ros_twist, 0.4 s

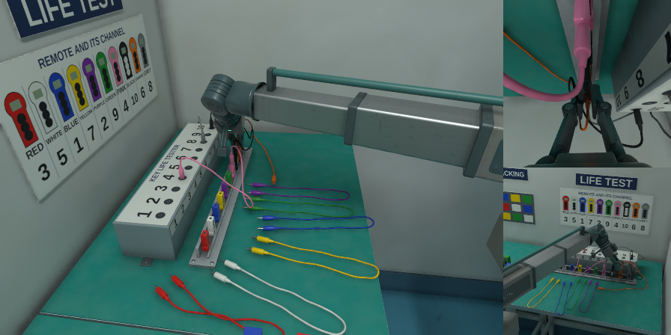R 461 766 87, 58 -1 -82, 0 100 -1, 10. Base. Camera -385 571 538, 83 15 -53, 16 -99 -4

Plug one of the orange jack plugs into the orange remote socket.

twist: {linear: {x: 0.001, y: 0.000, z: -0.024}, angular: {x: 0.00, y: 0.00, z: 0.00}}
gripper: {position: 0.000}
cmd_vel: {linear: {x: 0.000, y: 0.000}, angular: {z: 0.000}}
